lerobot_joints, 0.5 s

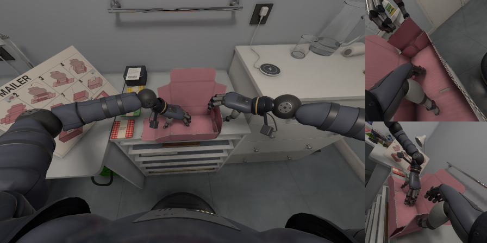R joints 84 66 -104 120 -68 14 143, 470 -117 923, 19 40 -90, 39 81 44, 60, tips 14 10 125, 21 84 125, 4 84 125, -12 85 122, -27 87 110. L joints 63 39 -83 101 78 -48 -22, 487 56 797, 5 1 -100, -20 98 0, 96, tips 16 12 123, 21 -104 125, 4 -107 125, -12 -107 121, -28 -103 103. Torso joints 655. Base. Camera 120 4 1355, 57 3 -82, 6 -100 0
{"right_j1.pos": 84.5, "right_j2.pos": 66.1, "right_j3.pos": -103.8, "right_j4.pos": 119.5, "right_j5.pos": -67.8, "right_j6.pos": 14.3, "right_j7.pos": 143.2, "right_grip.pos": 62, "right_thumb_x.pos": 14.3, "right_thumb_y.pos": 9.9, "right_thumb_z.pos": 124.9, "right_index_x.pos": 21.3, "right_index_y.pos": 84.4, "right_index_z.pos": 125.3, "right_middle_x.pos": 4.2, "right_middle_y.pos": 84.5, "right_middle_z.pos": 125.0, "right_ring_x.pos": -12.3, "right_ring_y.pos": 84.7, "right_ring_z.pos": 121.5, "right_little_x.pos": -27.4, "right_little_y.pos": 86.5, "right_little_z.pos": 109.6, "left_j1.pos": 62.7, "left_j2.pos": 39.5, "left_j3.pos": -83.1, "left_j4.pos": 100.9, "left_j5.pos": 77.9, "left_j6.pos": -47.7, "left_j7.pos": -22.4, "left_grip.pos": 100, "left_thumb_x.pos": 15.5, "left_thumb_y.pos": 12.0, "left_thumb_z.pos": 122.8, "left_index_x.pos": 21.0, "left_index_y.pos": -104.2, "left_index_z.pos": 124.7, "left_middle_x.pos": 3.7, "left_middle_y.pos": -107.2, "left_middle_z.pos": 125.1, "left_ring_x.pos": -12.4, "left_ring_y.pos": -107.0, "left_ring_z.pos": 121.5, "left_little_x.pos": -27.7, "left_little_y.pos": -103.0, "left_little_z.pos": 103.0, "t1.pos": 654.7, "forward.pos": 0.0, "left.pos": 0.0, "turn_left.pos": 0.0}

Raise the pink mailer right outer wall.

{"right_j1.pos": 86.2, "right_j2.pos": 62.0, "right_j3.pos": -105.8, "right_j4.pos": 120.9, "right_j5.pos": -88.4, "right_j6.pos": 12.6, "right_j7.pos": 166.1, "right_grip.pos": 60, "right_thumb_x.pos": 15.3, "right_thumb_y.pos": 11.7, "right_thumb_z.pos": 124.3, "right_index_x.pos": 21.3, "right_index_y.pos": 84.6, "right_index_z.pos": 125.3, "right_middle_x.pos": 4.3, "right_middle_y.pos": 84.8, "right_middle_z.pos": 125.0, "right_ring_x.pos": -12.2, "right_ring_y.pos": 84.8, "right_ring_z.pos": 121.5, "right_little_x.pos": -27.3, "right_little_y.pos": 86.5, "right_little_z.pos": 109.6, "left_j1.pos": 63.2, "left_j2.pos": 38.5, "left_j3.pos": -84.6, "left_j4.pos": 99.6, "left_j5.pos": 77.8, "left_j6.pos": -49.3, "left_j7.pos": -22.0, "left_grip.pos": 100, "left_thumb_x.pos": 15.3, "left_thumb_y.pos": 12.2, "left_thumb_z.pos": 123.2, "left_index_x.pos": 21.1, "left_index_y.pos": -105.9, "left_index_z.pos": 123.8, "left_middle_x.pos": 5.2, "left_middle_y.pos": -99.3, "left_middle_z.pos": 127.5, "left_ring_x.pos": -12.5, "left_ring_y.pos": -106.6, "left_ring_z.pos": 121.6, "left_little_x.pos": -28.2, "left_little_y.pos": -104.0, "left_little_z.pos": 102.2, "t1.pos": 653.7, "forward.pos": 0.0, "left.pos": 0.0, "turn_left.pos": 0.0}
